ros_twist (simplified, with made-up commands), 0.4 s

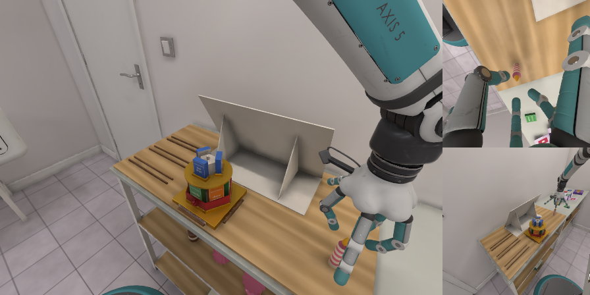R 438 -558 146, 0 0 -100, 17 -99 0, 47, tips 0 -32 146, 113 -37 129, 18 25 146, -19 25 146, -112 -37 129. Base. Camera 107 -462 497, 71 44 -55, 52 -86 -2

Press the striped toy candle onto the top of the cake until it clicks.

twist: {linear: {x: 0.001, y: 0.002, z: -0.006}, angular: {x: 0.00, y: 0.00, z: 0.00}}
gripper: {position: 0.044}
thumb: {thumb_x: 0.000, thumb_y: 0.006, thumb_z: 0.000}
index: {index_x: 0.000, index_y: 0.000, index_z: 0.000}
middle: {middle_x: -0.002, middle_y: -0.005, middle_z: 0.000}
ring: {ring_x: 0.005, ring_y: -0.006, ring_z: 0.000}
little: {little_x: 0.000, little_y: 0.000, little_z: 0.000}
cmd_vel: {linear: {x: 0.000, y: 0.000}, angular: {z: 0.000}}
